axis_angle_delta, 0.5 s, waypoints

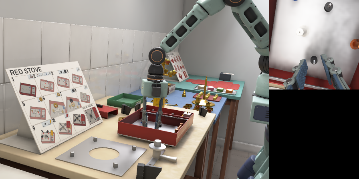R 461 265 875, -1 1 -100, -86 -51 0, 36. Base. Camera 110 1331 1236, 37 -91 -19, -92 -39 8

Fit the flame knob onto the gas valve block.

position: -0.1 -9.1 7.0; rotation: 0.00 0.02 -1.00 11.0
base: 0.0 0.0 0.0
